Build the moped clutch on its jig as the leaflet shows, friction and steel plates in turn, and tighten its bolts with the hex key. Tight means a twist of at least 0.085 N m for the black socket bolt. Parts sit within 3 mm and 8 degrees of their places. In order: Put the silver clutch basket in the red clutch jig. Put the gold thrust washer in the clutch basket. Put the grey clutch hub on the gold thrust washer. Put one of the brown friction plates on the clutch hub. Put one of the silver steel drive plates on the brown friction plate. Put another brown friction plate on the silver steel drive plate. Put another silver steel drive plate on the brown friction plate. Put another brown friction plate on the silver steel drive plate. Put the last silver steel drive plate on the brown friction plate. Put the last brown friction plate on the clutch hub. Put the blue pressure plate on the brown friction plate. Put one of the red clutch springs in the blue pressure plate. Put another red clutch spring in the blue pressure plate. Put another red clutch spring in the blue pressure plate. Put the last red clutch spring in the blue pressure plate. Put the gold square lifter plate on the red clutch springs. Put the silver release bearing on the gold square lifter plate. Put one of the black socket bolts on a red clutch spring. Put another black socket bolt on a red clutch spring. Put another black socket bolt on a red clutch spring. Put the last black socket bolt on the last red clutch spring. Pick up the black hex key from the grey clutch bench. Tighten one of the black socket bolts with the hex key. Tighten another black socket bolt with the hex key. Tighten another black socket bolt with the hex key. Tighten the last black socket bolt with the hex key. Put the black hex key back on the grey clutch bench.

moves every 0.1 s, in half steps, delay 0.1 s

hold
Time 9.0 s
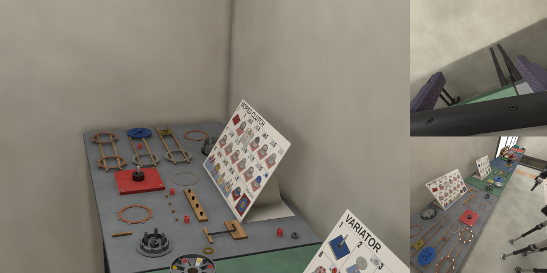C524 R380665496500600500493500600110e298633466

Re505510494
Re513526486
hold
Re508514493
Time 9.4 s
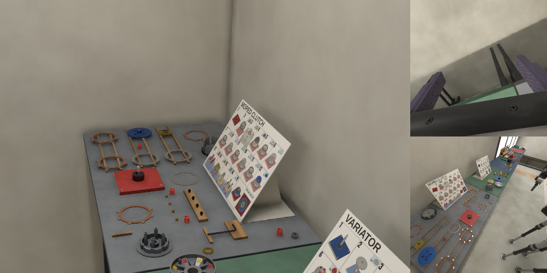C524 R380665496500600500493500600110e299635465

hold
hold
hold
B501501500
B503504502
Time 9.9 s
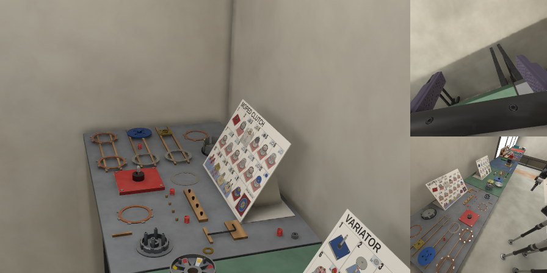C524 R380665496500600500493500600110e300637464

B507508504
B511514506
B516519508
B519524510
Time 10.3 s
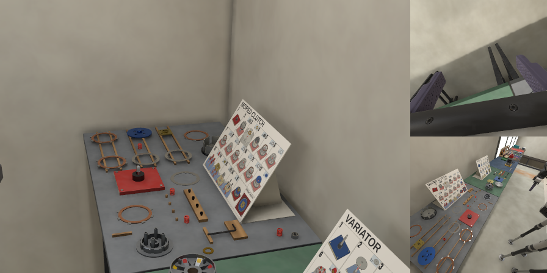C524 R384665502500600501492499600110e303637468

B523528513
B526532514
B528535516
B530538517
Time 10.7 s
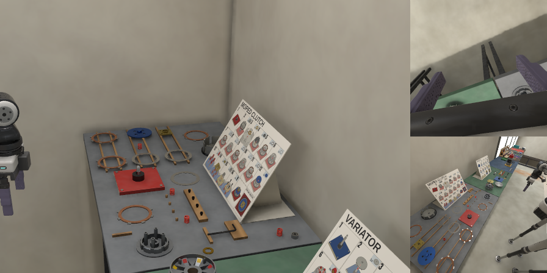C524 R395665520500600500488500599110e315637481

B532540518
B534542518
B535543519
B535544519
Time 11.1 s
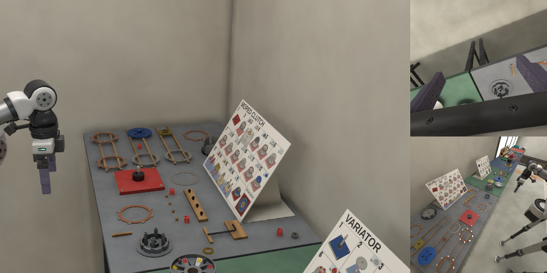C524 R408665545500600500482500598110e331637502

B535544519
B535543519
B534541519
B532539518
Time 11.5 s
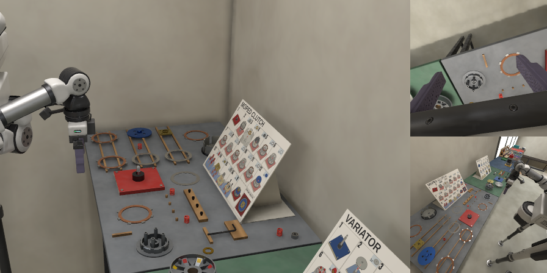C524 R422665574500600500477500597110e347637526

B530537516
B527534515
B524531514
B521526512
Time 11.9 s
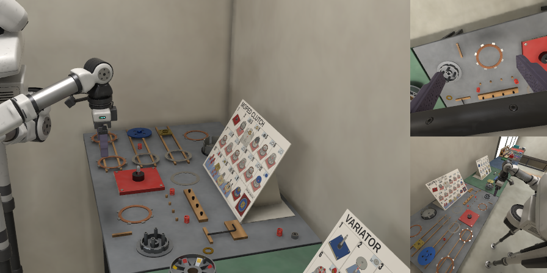C524 R432665598500600500472500596110e359637547

B518522510
B514517507
B510512505
B506507503
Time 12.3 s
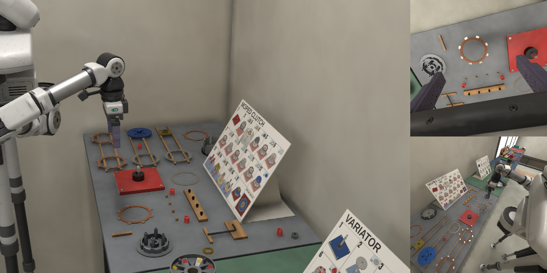C524 R437665612500600500470500595110e366637561

hold
hold
hold
hold
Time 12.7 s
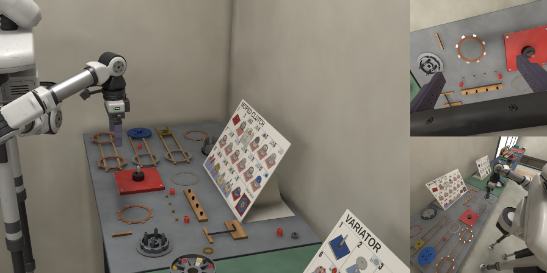C524 R437665613500600500469500595110e368637563

hold
R509498518500498500500
R520498541500494500474
R536508568500486500500
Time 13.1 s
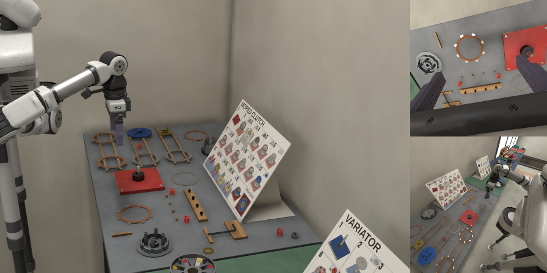C524 R439664616500600501468500595110e369636563

R546520589500478500500e592476517
R552530600500474500500e606476524
R555536604500472500500e613482532
R557540604501470498500e616488540
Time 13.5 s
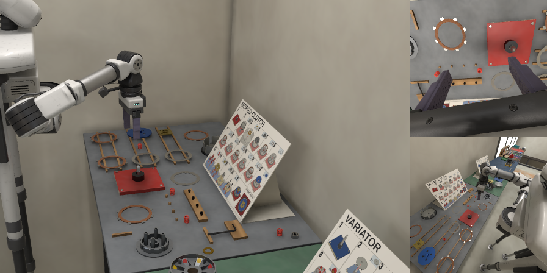C524 R448669635499600500453500588084e388631567

R559540603501472498500e627514545
R559540603501474498500e630534548
R560544602501474498500
R560544602500476500500
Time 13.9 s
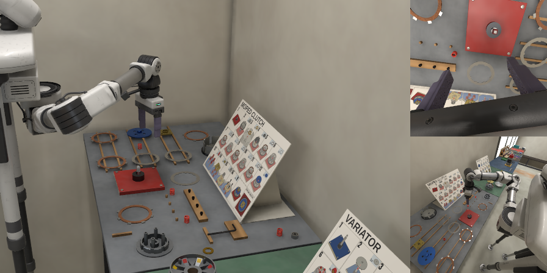C524 R460678657500600500436500577084e414633577

R561544600500478500500
R562544598501480498500
R562546598501482498500
R565546597501484498500
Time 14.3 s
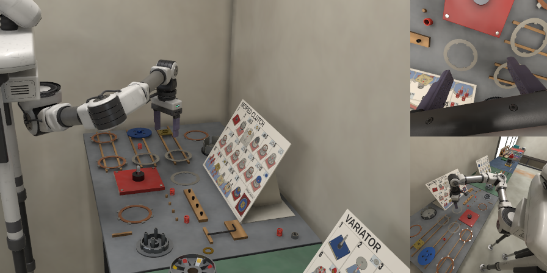C524 R473687679499600500425500566084e436636593

R565546595501488498500
R568546594501492498500
R571546593
R572546592501498498500
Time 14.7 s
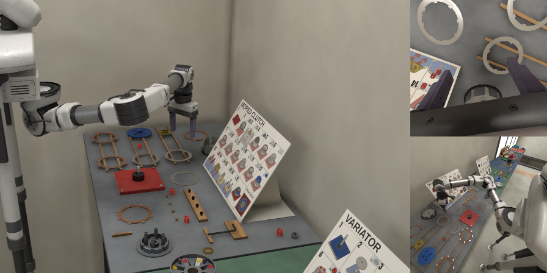C524 R486697700500600500420500560084e450642613

R573546588
R577546585
R580544578
R570538562
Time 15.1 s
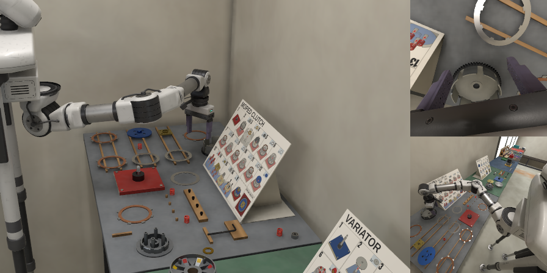C524 R502706719499600500419500559084e458648636

R553526543501498498500e509536571
R532514522e506564538
R515508505500502500500e505554518
Re501524503
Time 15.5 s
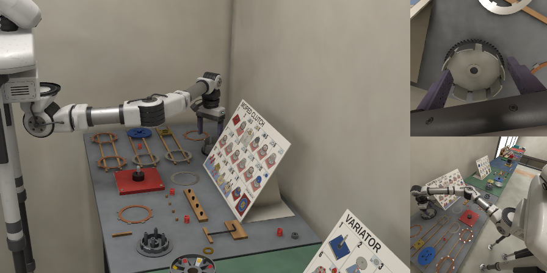C524 R511711727500600500419499559084e461658652

hold
hold
hold
hold
R505496503500512500500
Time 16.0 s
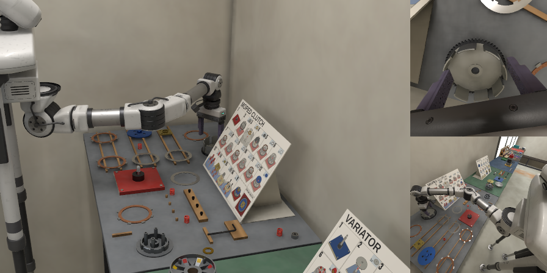C524 R512711727500600500420500559084e461661652

R513492506498526499500
R517496510499550497500
R520502514501572498500
R524508514501582498500
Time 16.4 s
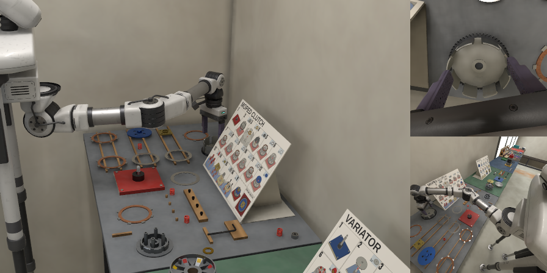C524 R514710729500600500439500579084e461660655

R524512514499576497500
R519516511499554497500
R514518507500528500500
R507512503500510500500
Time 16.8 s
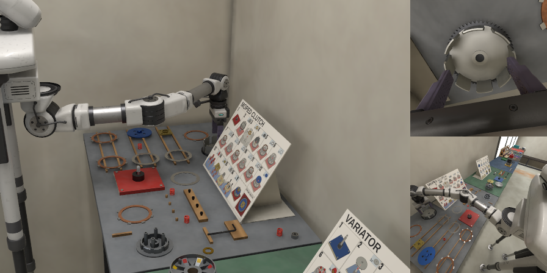C524 R519713732501600499482501598084e460661662

hold
R500500500
R501500498500500500500
R501504498
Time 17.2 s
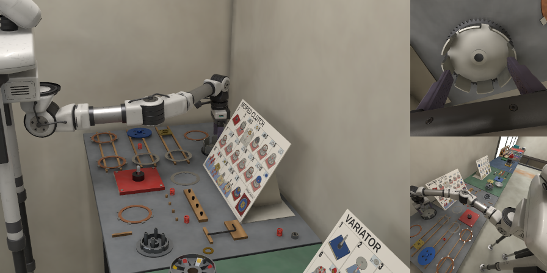C524 R519714732501600499484501599084e460661664

R500516500
R502530501502502501500
R502536501
R500534500500500500512
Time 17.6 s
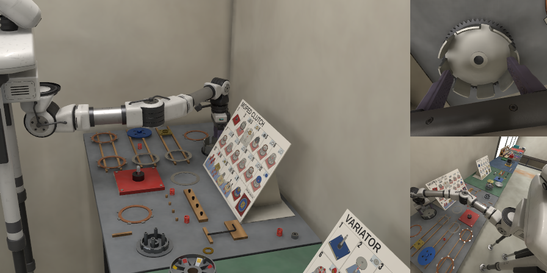C524 R520718732500600500485500599084e460663664

R500520500
R500508500
hold
hold
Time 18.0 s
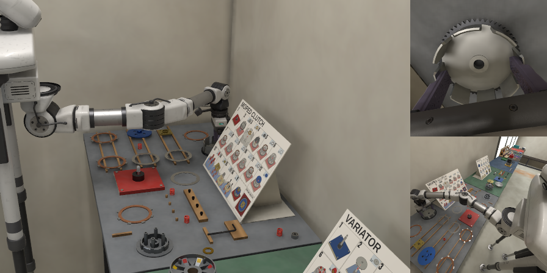C524 R520722732500600500485500599092e460665664

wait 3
R491488500
R479474499
R455462487
R430458471
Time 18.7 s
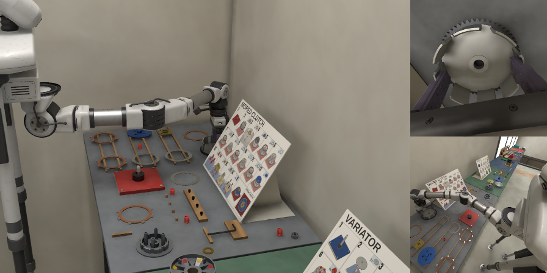C524 R518720732500600500485500599092e460664662

R415460451
R409462435502502501500e493492384
R410466424502508501500e488498386
R412468419500516500500
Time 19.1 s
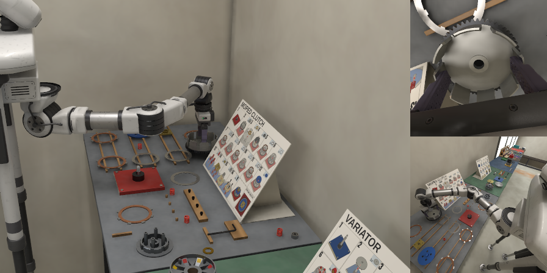C524 R501713722500600500485500599092e460662640

R413470417500526500500
R414476415499534502500
R418476412500542500500
R419476410502550501500
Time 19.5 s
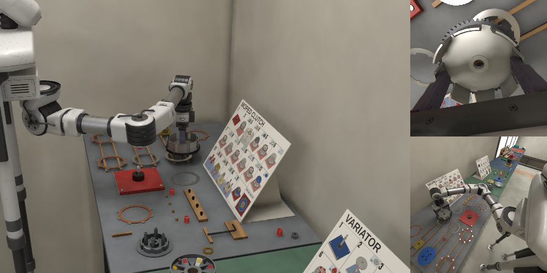C524 R483707704501600500503500600092e455661618

R419478409502556501500e444484403
R421480409499560502500e435458405
R421484409499562502500e425456407
R422486408500560500500
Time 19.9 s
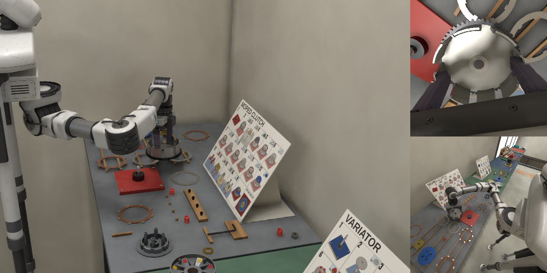C524 R466704684501600500542500591092e443656596

R427494412502554501500
R436500421502544501500
R455508445500528500500
R473514467
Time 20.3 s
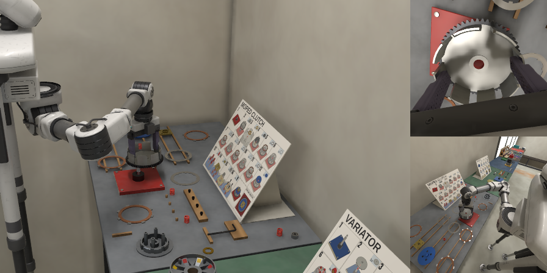C524 R450703665501600501573499568092e425654578

R489510486
hold
hold
hold
R500498500499502502500
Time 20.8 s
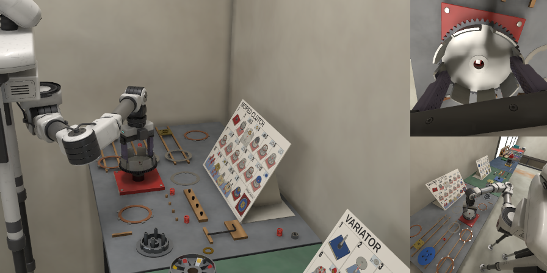C524 R447705661500600500577500564092e420655574

R499500497498502504500
R499500497
R498500499
R500500500
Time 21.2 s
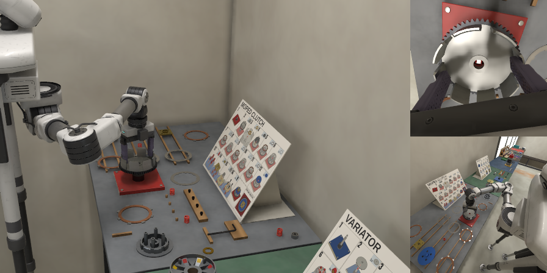C524 R447706661499600499577501564092e421655575

R500502500
hold
R500500500
R500502500
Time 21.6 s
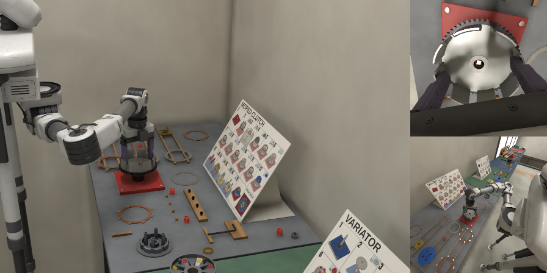C524 R447707661499600499577501564092e421655575

hold
R498504499
R498506499
R500506500
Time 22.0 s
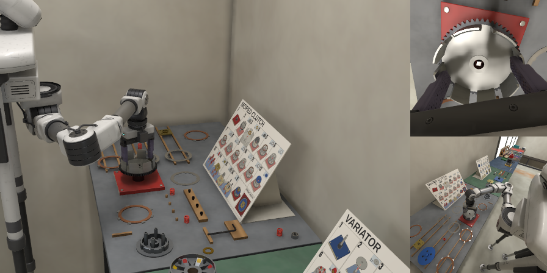C524 R447708661499600499577501564092e421656574

R499506502
R499506502
R500506500
hold
